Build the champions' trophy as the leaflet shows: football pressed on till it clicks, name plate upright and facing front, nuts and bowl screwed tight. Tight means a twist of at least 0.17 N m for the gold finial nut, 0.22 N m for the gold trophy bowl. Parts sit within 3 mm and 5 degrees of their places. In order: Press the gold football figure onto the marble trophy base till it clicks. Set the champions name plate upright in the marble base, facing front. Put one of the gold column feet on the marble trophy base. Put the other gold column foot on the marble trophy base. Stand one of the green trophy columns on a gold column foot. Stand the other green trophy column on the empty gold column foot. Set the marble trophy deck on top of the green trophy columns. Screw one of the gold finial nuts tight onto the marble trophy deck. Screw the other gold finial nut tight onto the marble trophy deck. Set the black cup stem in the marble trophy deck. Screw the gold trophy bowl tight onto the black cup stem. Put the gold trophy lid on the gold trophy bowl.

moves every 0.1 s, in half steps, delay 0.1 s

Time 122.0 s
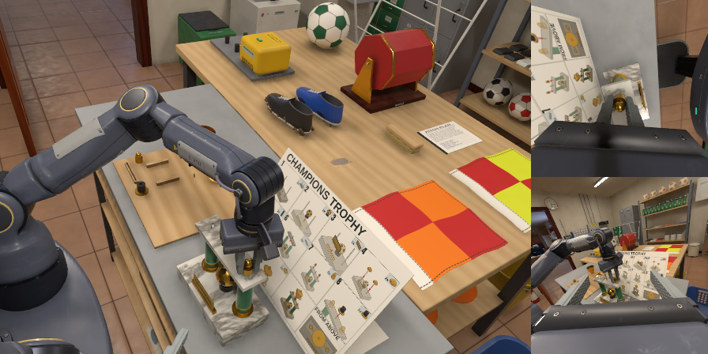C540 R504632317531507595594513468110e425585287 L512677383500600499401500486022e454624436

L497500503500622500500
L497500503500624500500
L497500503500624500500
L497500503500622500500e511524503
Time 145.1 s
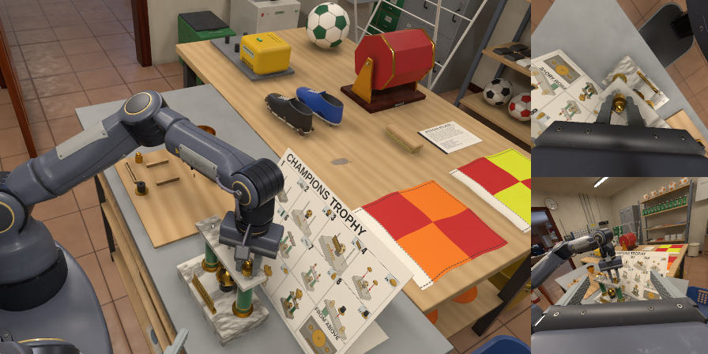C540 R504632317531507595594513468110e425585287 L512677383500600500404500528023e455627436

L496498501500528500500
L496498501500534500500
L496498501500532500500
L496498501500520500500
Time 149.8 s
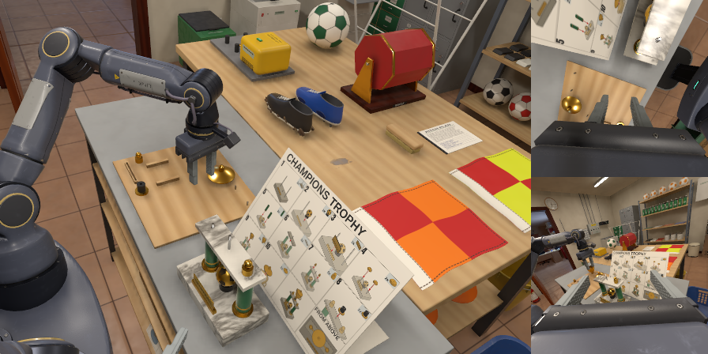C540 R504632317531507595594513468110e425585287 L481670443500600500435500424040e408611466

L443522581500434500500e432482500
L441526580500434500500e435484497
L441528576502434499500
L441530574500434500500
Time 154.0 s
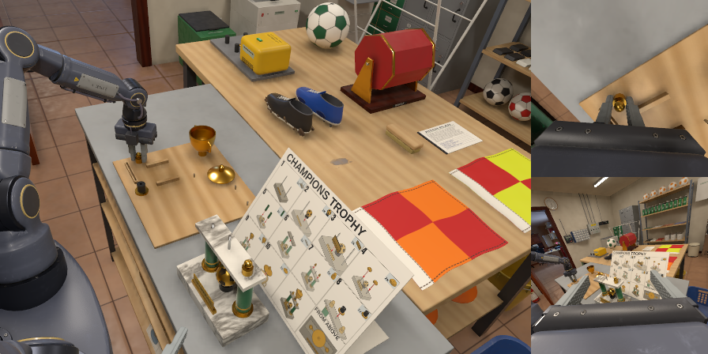C540 R504632317531507595594513468110e425585287 L426717512500600500599500489023e374616472

L499478498
L502460493
L516450473502494499500
L532452448500488500500
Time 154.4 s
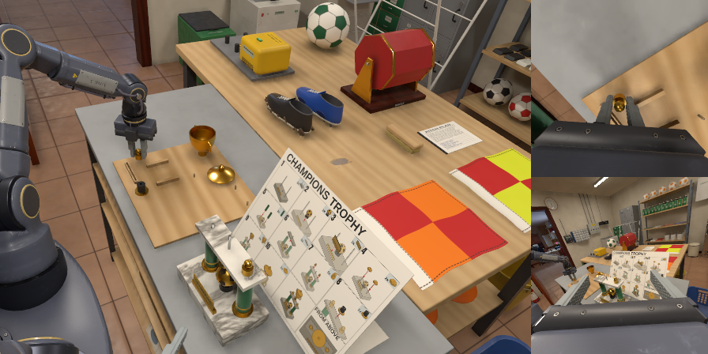C540 R504632317531507595594513468110e425585287 L426712511500600500599500489023e374614470

L547454428500484500500
L555458413500480500500
L557460410500480500500e520470474
L559460410498480501500
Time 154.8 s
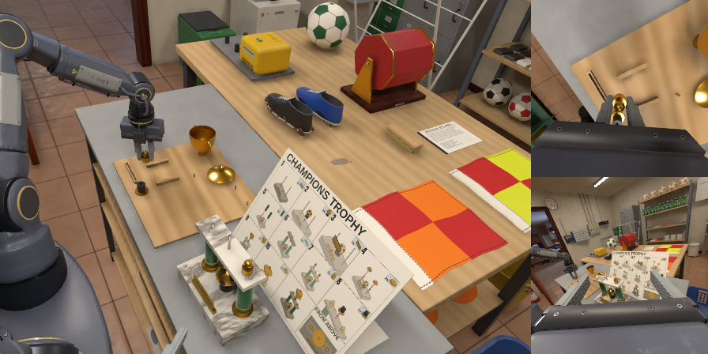C540 R504632317531507595594513468110e425585287 L436703496500600501600500502023e377605464

L559460410498480501500
L559460410500478500500
L557460410499478498500
L556460408498480499500
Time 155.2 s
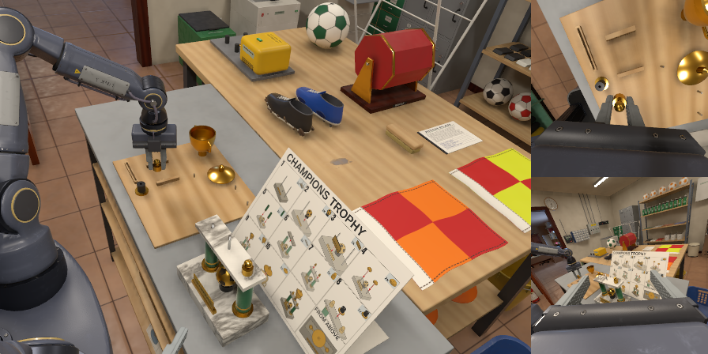C540 R504632317531507595594513468110e425585287 L449695477499600501599500517023e382600459

L557460410498480501500
L559462410500480500500
L559462410500480500500
L555462411500480500500
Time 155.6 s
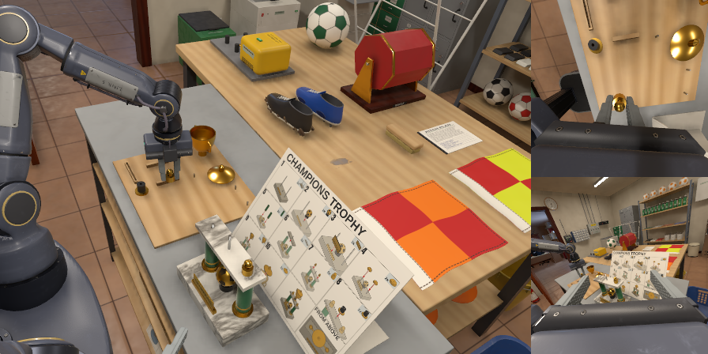C540 R504632317531507595594513468110e425585287 L461687458500600500595500531023e389597455

L559460410498478499500e547502496
L557460410498478499500e551504497
L557460412500480500500
L557460410500480500500
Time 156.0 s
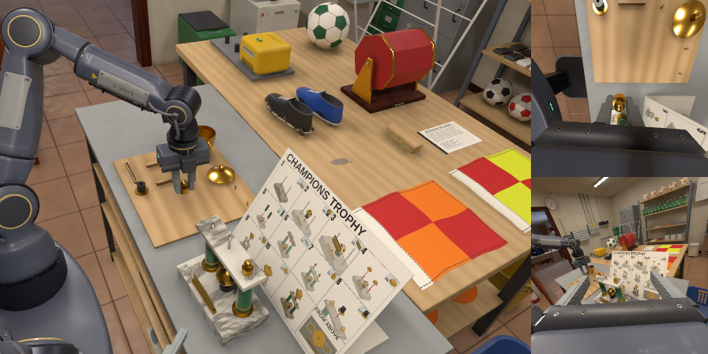C540 R504632317531507595594513468110e425585287 L473679440500600499589501545023e398597454

L557460410500480500500
L557462412500480500500
L554464415499480498500
L549470421499482498500
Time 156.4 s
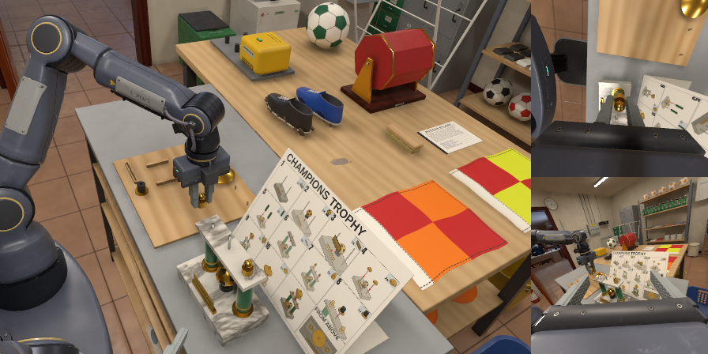C540 R504632317531507595594513468110e425585287 L485671421499600500582501557023e412597449

L535490443499486498500
L518512468500492500500
L505514488
hold
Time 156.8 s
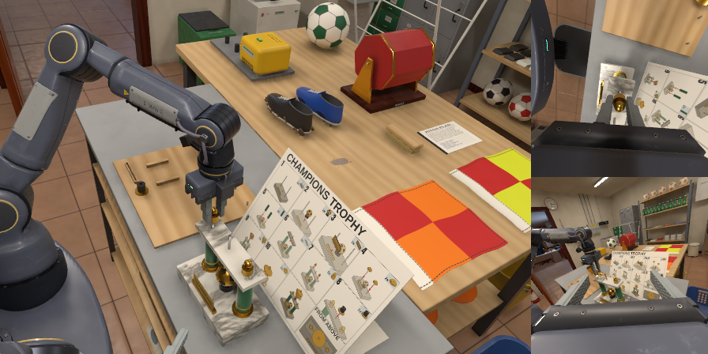C540 R504632317531507595594513468110e425585287 L492670410499600500577501564023e422599444

hold
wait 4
L497500503
hold
hold
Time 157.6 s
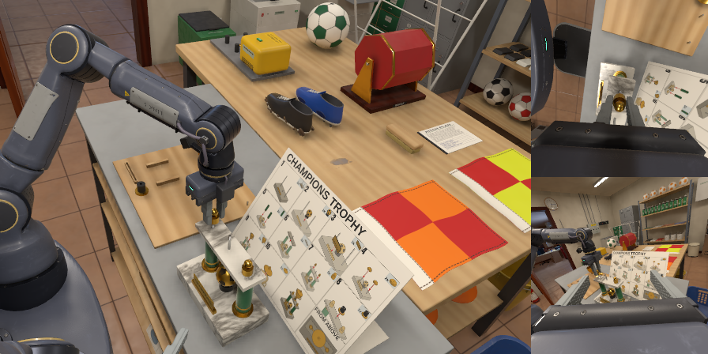C540 R504632317531507595594513468110e426585287 L492671411500600500577500564023e423599444

hold
L494504502
L493512504
L495518503
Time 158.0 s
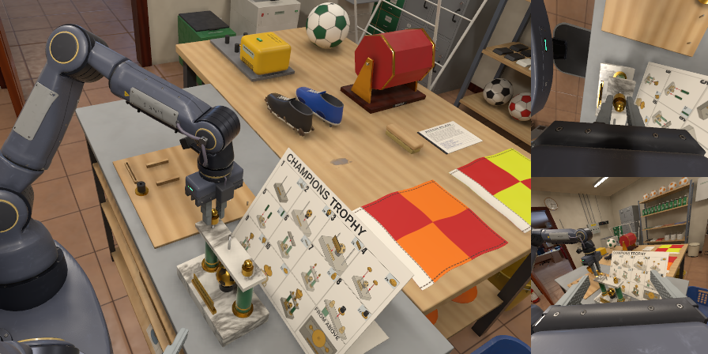C540 R504632317531507595594513468110e426585287 L492672411500600500577500564023e423599444

L498518501
L498516501
L496514499
hold
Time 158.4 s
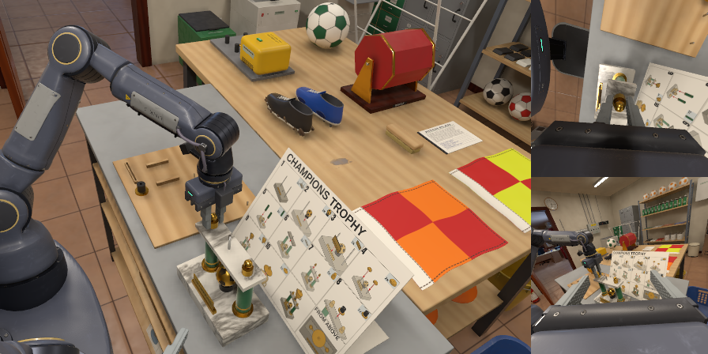C540 R504632317531507595594513468110e426585287 L492675411500600500577500564023e423599445

hold
L496500499498550501500e505516517
L498500499498598501500
L498498499500624500500
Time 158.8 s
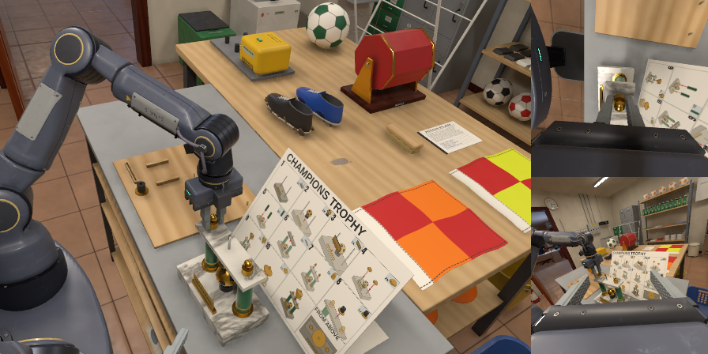C540 R504632317531507595594513468110e426585287 L492676411500600500589500546023e423601446

L498498501500624500500
L498498501500626500500e512532530
L498498501500622500500
L498498501500622500500
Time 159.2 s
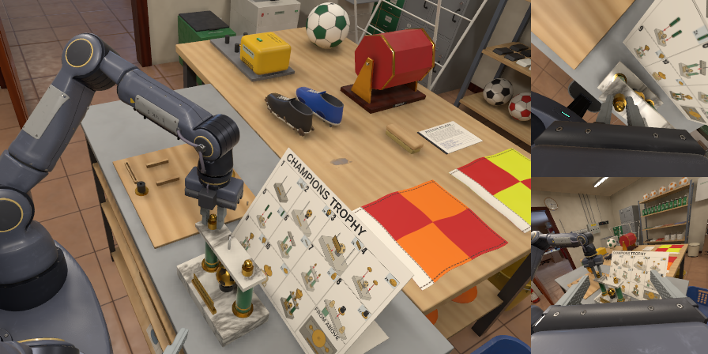C540 R504632317531507595594513468110e425585287 L492676411500600500591501459023e426606452

L498500501500622500500
L500500500500624500500
L500500500500624500500e516536523
L500500500500624500500
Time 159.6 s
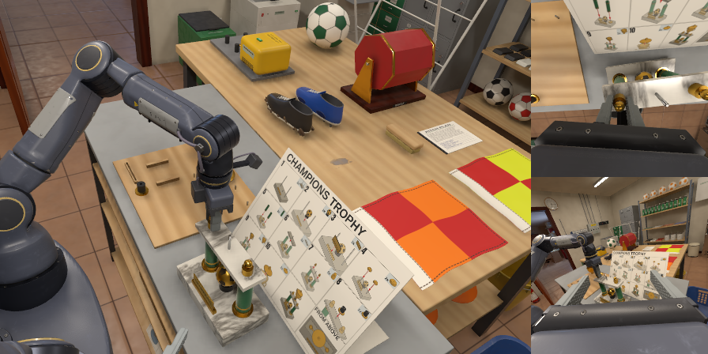C540 R504632317531507595594513468110e425585287 L492676411500600501527501404023e428612456

L500500500500624500500
L499500498500622500500e515536517
L499500498500616500500
L499500498500590500500
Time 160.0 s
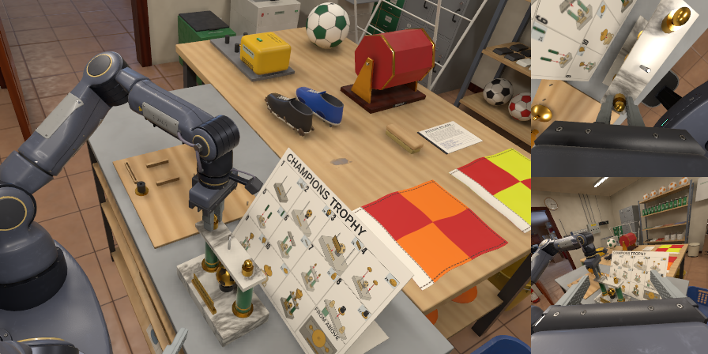C540 R504632317531507595594513468110e426585287 L492676411500600501442501418023e431619460

L499500498500562500500
L499500498500544500500
L499500498500542500500
L499500498500540500500
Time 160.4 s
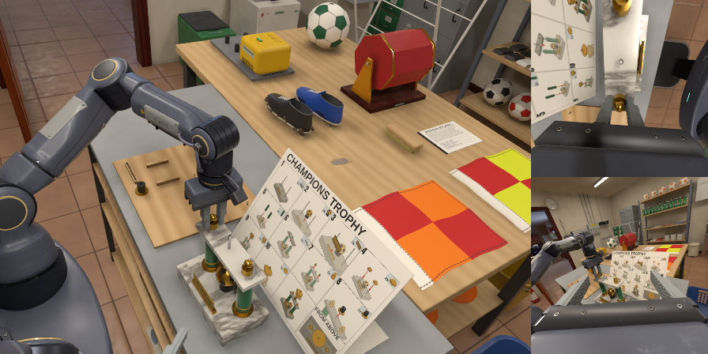C540 R504632317531507595594513468110e426585287 L492676411500600501413500451023e433623462

L499500498498546501500e508520506
L499500498498574501500
L499500498500604500500
L499500496499620498500
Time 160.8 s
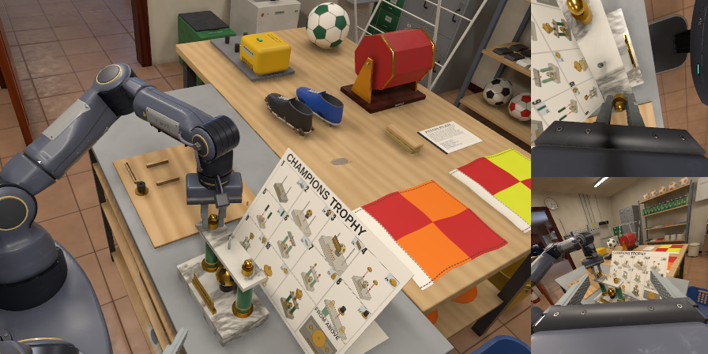C540 R504632317531507595594513468110e425585287 L492676411500600501400500495023e434627463

L499500496500616500500e503510503
L499500496500592500500
L499500496498560501500
L499500496498544501500
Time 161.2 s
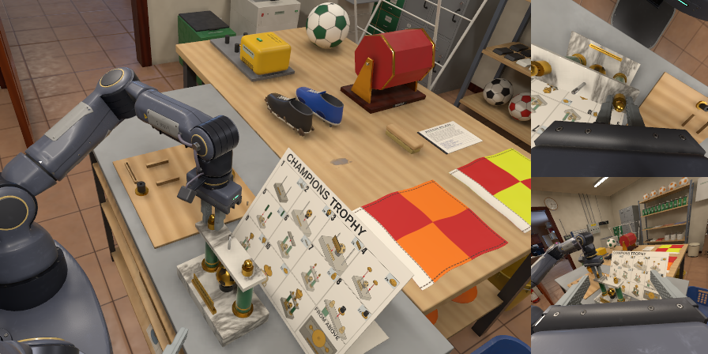C540 R504632317531507595594513468110e425585287 L492676411500600501422500563023e435630464

L497500497499540498500e498498501
L497500497499542498500e493486498
L497500497500546500500
L497500497500572500500
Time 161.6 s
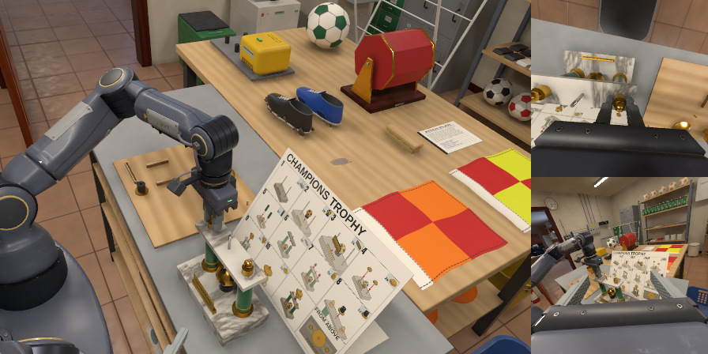C540 R504632317531507595594513468110e425585287 L492676411501600500444500583023e435629464

L497500497498598501510e500502500
L497500497498588501500
L497500497500562500500
L497500497500546500500
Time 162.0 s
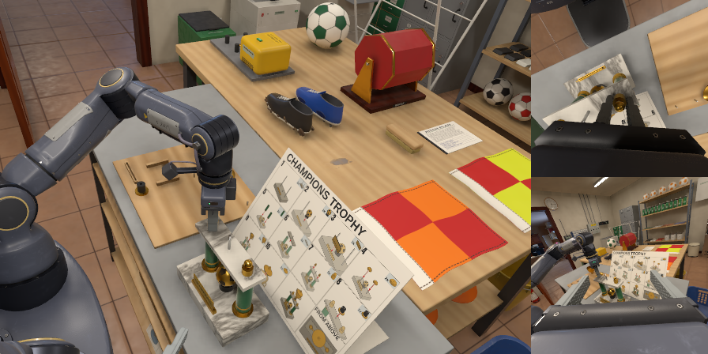C540 R504632317531507595594513468110e425585287 L492676411500600500499500600023e435630464

L497500497500542500500
L497500497500540500500
L497500497500538500500
L498500501500524500500
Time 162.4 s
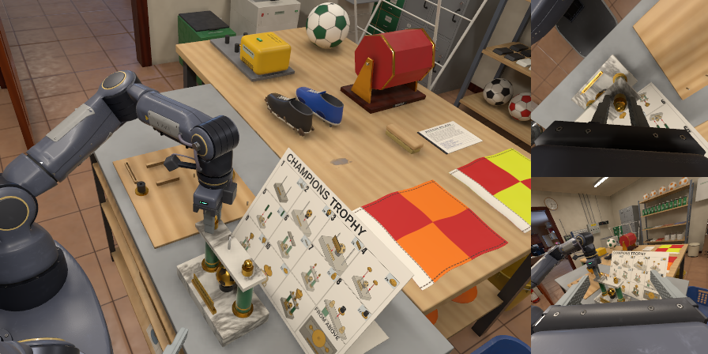C540 R504632317531507595594513468110e425585287 L492676411500600500529500596033e436632464

hold
L496498501
hold
hold
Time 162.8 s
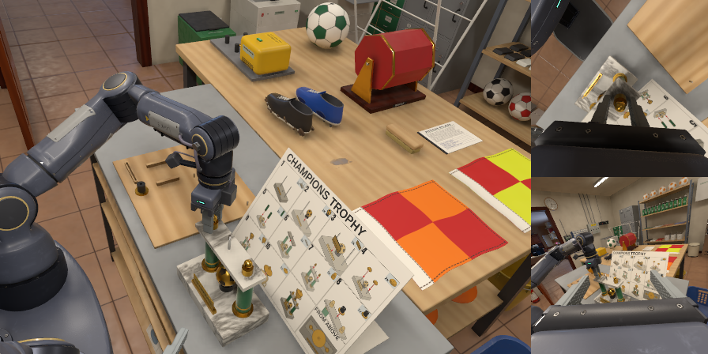C540 R504632317531507595594513468110e425585287 L492676411500600500536500593033e436632464

hold
L498500501500450500500
L500500500500402500500
L500498500500378500500
L500496500499378498500
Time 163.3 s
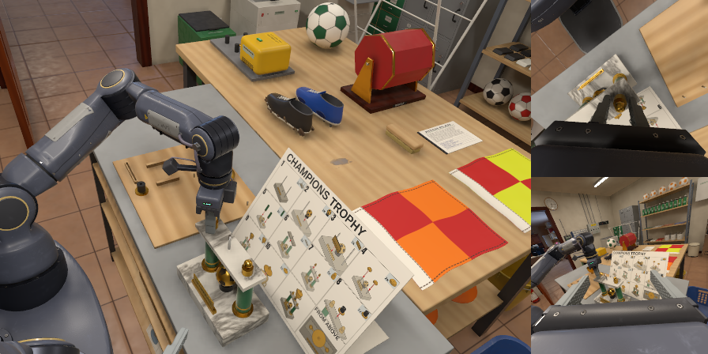C540 R504632317531507595594513468110e425585287 L492676411500600500502500600033e435629464

L498498501499376498500e487470491
L498498501500376500500
L498500501500378500500
L498498501499378498500
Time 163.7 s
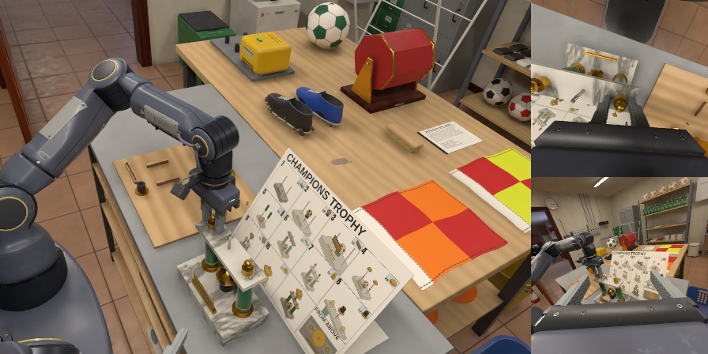C540 R504632317531507595594513468110e425585287 L492676411500600500424500565033e432623461

L496498501499376498500
L497498503500376500500
L498498501500378500500e492472484
L498498501500376500500
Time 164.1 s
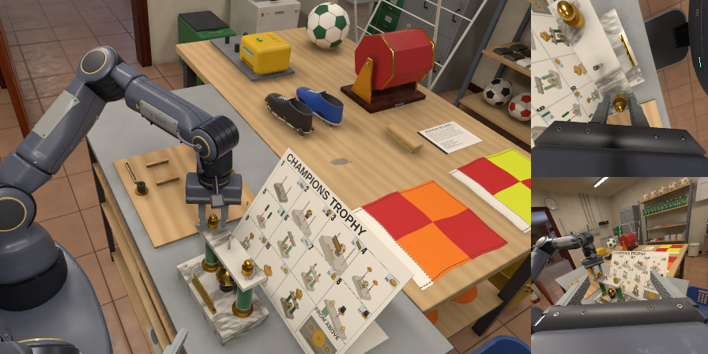C540 R504632317531507595594513468110e425585287 L492676411500600501402500483033e429615458

L496498501499376498500
L496498501499378498500
L496498501500378500500
L498498501500376500500
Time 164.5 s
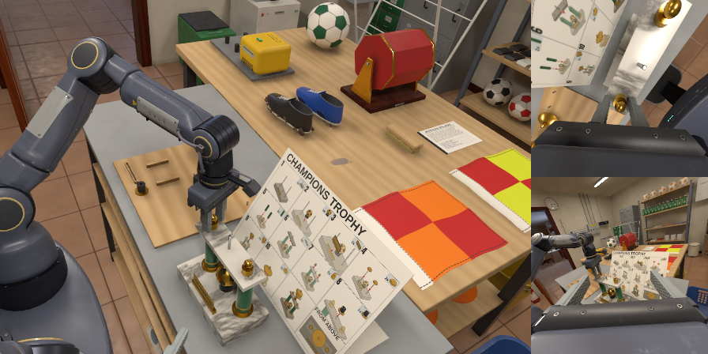C540 R504632317531507595594513468110e426585287 L492676412500600501451501413033e427609454

L498498499500376500500
L496498499500378500500
L496498499500378500500
L498498501502374499500e492480477
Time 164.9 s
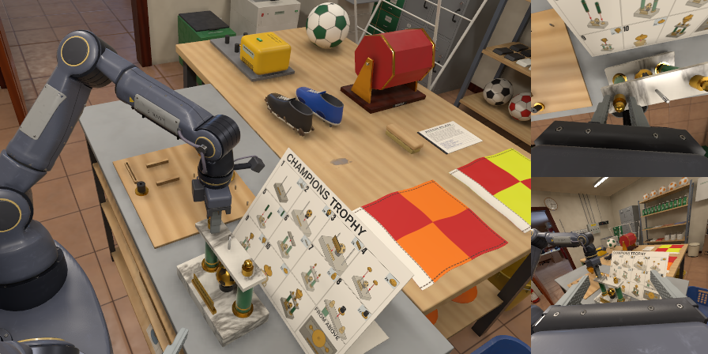C540 R504632317531507595594513468110e426585287 L492676412499600500537500407033e425603448

L498500501502374499500
L498498501500376500500
L498498499499376498500
L498498499500376500467
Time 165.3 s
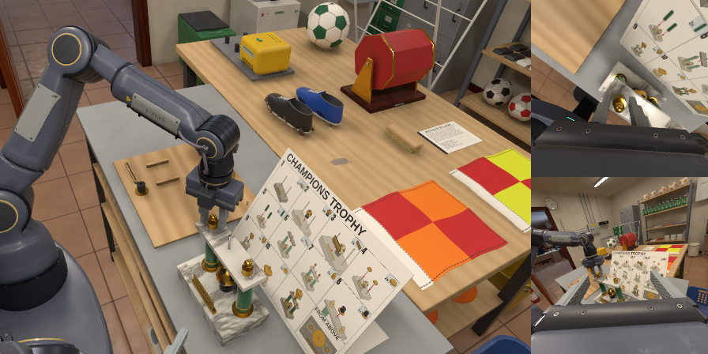C540 R504632317531507595594513468110e425585287 L492676412499600500595501470033e423599443

L498498499500376500500
L498498501500386500500
L496498501500424500500
L496498501500472500500
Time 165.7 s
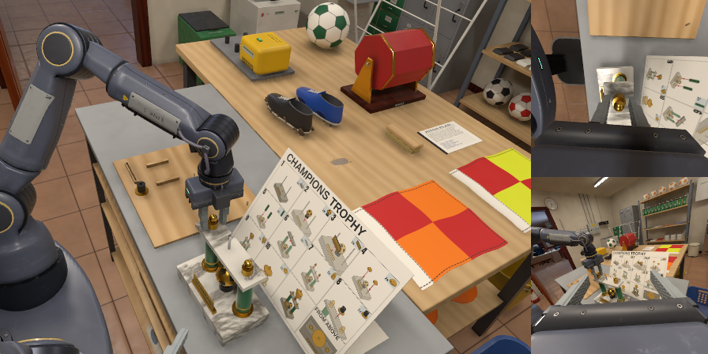C540 R504632317531507595594513468110e425585287 L492676411500600499584501554033e422595438

L498500501
hold
hold
hold
L498500501500550500500
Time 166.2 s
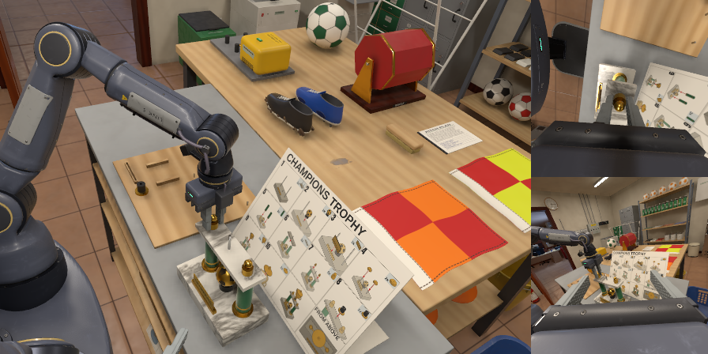C540 R504632317531507595594513468110e425585287 L492676411500600499577501564023e422594437

L498500501500598500500
L498500501500622500500
L498500501500624500500
L498500501500622500500
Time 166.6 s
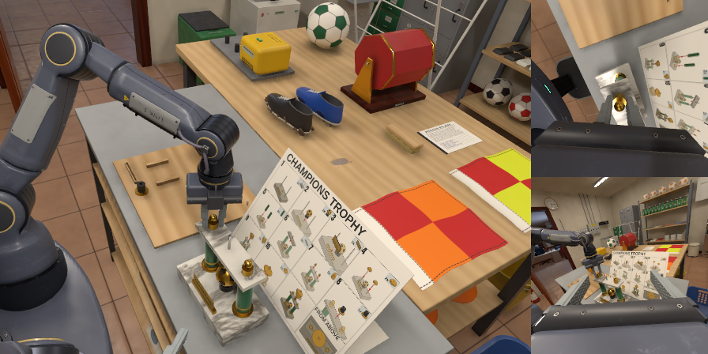C540 R504632317531507595594513468110e425585287 L492676411499600500600501502023e422596440

L498500501500622500500
L498500501500622500500e509526533
L498500501500624500500
L498500501500622500500
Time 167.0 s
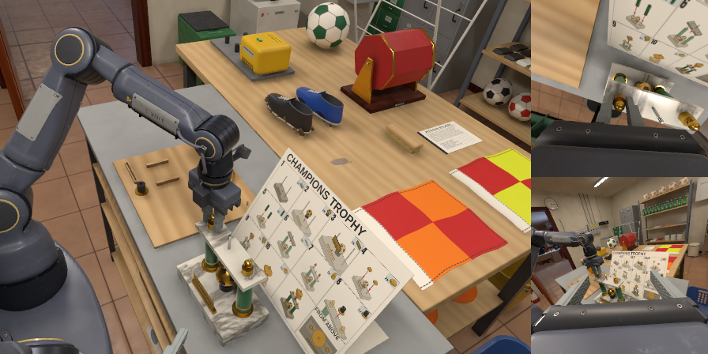C540 R504632317531507595594513468110e425585287 L492676411499600501565501424023e424601446

L498500501500622500500
L498500501500622500500
L498500501500624500500
L498500501500624500500
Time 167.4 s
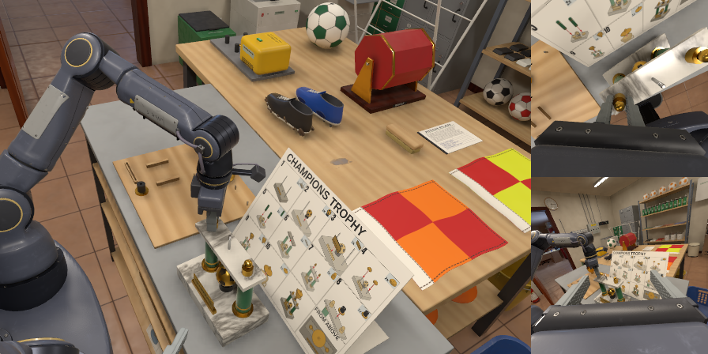C540 R504632317531507595594513468110e425585287 L492676411500600501482501402023e426606451

L498500501500616500500
L498500501500592500500
L498500501500560500500
L498500501500544500500
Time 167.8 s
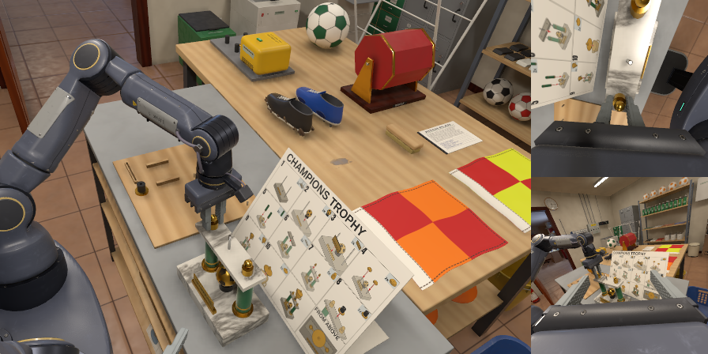C540 R504632317531507595594513468110e425585287 L492676412500600501421501439023e427611456

L498500501500542500500
L498500501500540500500e509518510
L498500501500544500500
L498500501500574500500
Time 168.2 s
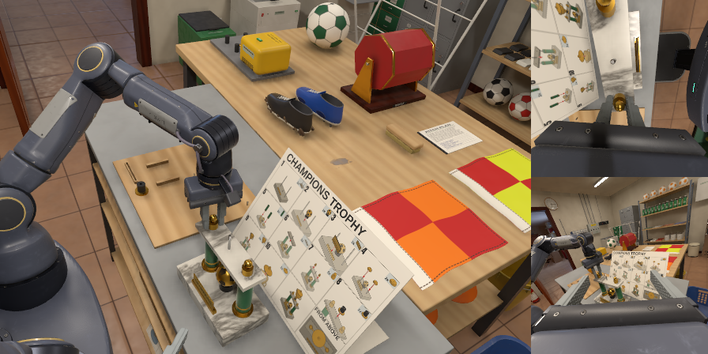C540 R504632317531507595594513468110e425585287 L492676412501600501406501465023e428614457

L498502501500604500500
L498502501500618500500
L498502501500624500500
L498502501500624500500
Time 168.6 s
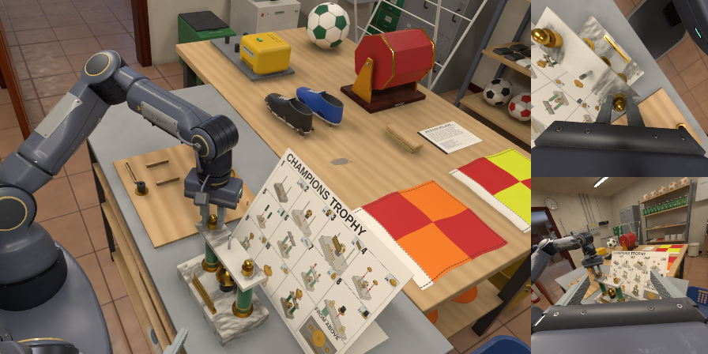C540 R504632317531507595594513468110e425585287 L492676412501600500407501537023e430619460

L498502501500618500500e518538512
L498502501500592500500
L498502501500560500500
L498502501500544500500
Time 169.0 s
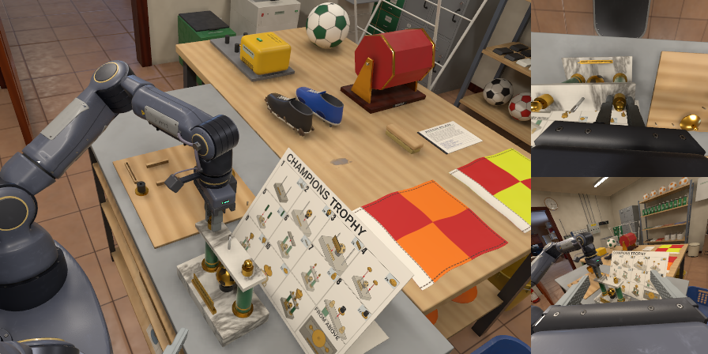C540 R504632317531507595594513468110e425585287 L492676411501600499457501590023e433626463

L498502501500540500500
L498502501500542500500
L498502501500546500510
L498502501500572500500
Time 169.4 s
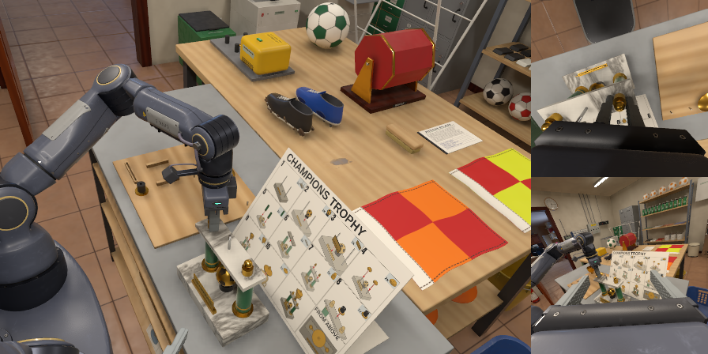C540 R504632317531507595594513468110e425585287 L492676411500600499486501599023e434628464

L498502501500596500500e516530504
L498500501500570500500
L498498499500528500500
L496498499
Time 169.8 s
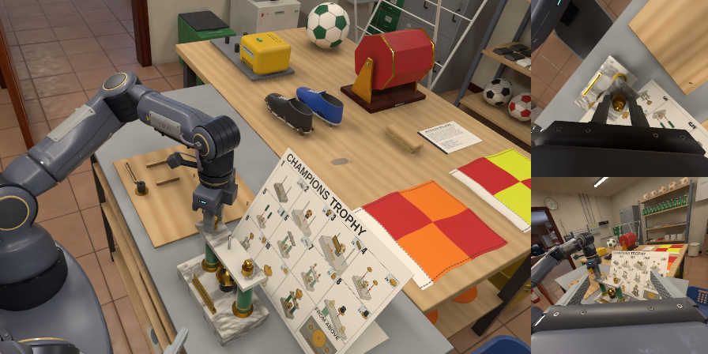C540 R504632317531507595594513468110e425585287 L492677412500600499535501594033e436632465

hold
hold
hold
L498498501500450500500
L498498499500400500500
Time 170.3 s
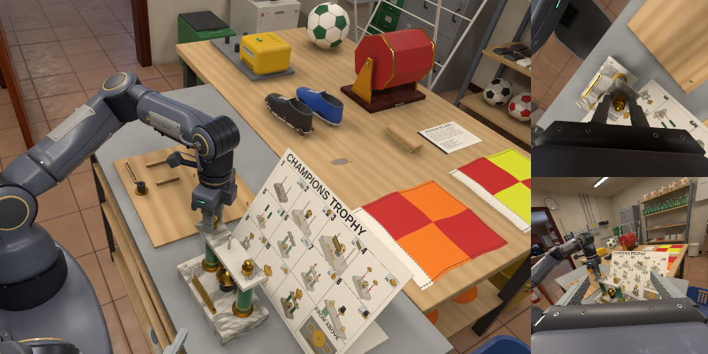C540 R504632317531507595594513468110e425585287 L492677411500600499536501593033e436632465

L498496499502378499500e488470493
L498498499502376499500
L498498501500380500500
L496498501499376498500
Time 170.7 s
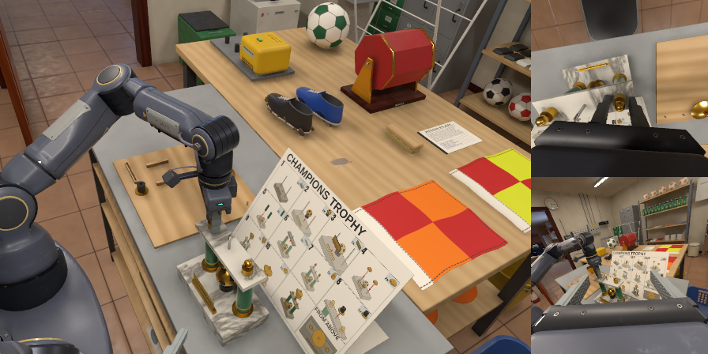C540 R504632317531507595594513468110e425585287 L492676411500600500460500592033e434626463

L496498501499374498500
L498498499500376500500
L498498499500376500500e490472486
L498498501500378500500
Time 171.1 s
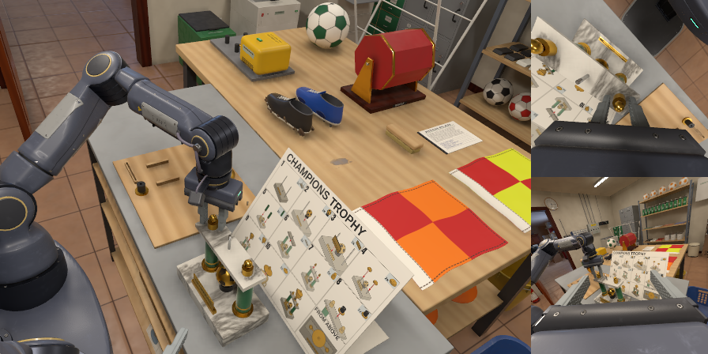C540 R504632317531507595594513468110e425585287 L492676411500600500403500526033e430618460

L498498501499376498500
L498498501499376498500
L496500499500378500500
L498500501500378500500
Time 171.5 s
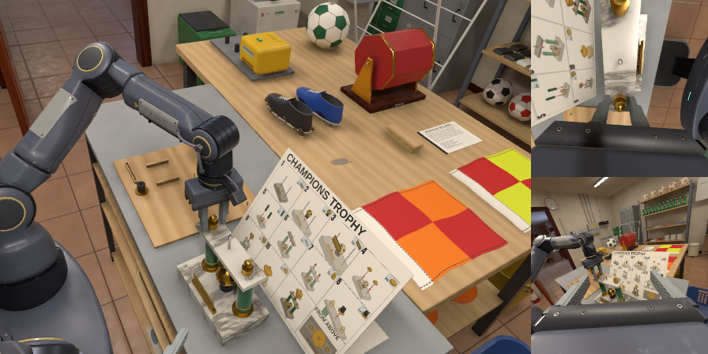C540 R504632317531507595594513468110e425585287 L492676411500600501419500441033e428612456

L498498501500376500500
L498498501500378500500
L498498499499376498500
L498498499502378499500e490478478
